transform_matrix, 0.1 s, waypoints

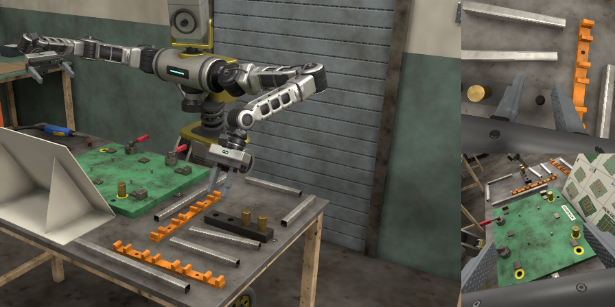R 437 -270 304, 2 91 -42, 100 -2 0, 110. L 403 493 111, 50 7 -86, 14 -99 0, 35. Base. Camera 1321 1393 726, -68 -63 -36, -69 73 2
right matrix: 0.012 1.000 0.019 0.437 0.422 -0.022 0.906 -0.270 0.906 -0.003 -0.422 0.304; gripper: 0.110
left matrix: 0.854 0.142 0.501 0.403 0.124 -0.990 0.070 0.493 0.506 0.002 -0.863 0.111; gripper: 0.035
base: 0.000 0.000 0.000

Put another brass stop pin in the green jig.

right matrix: 0.008 1.000 0.018 0.436 0.428 -0.020 0.904 -0.270 0.904 0.000 -0.428 0.303
left matrix: 0.859 0.107 0.500 0.380 0.093 -0.994 0.053 0.547 0.503 0.001 -0.864 0.112
base: 0.000 0.000 0.001
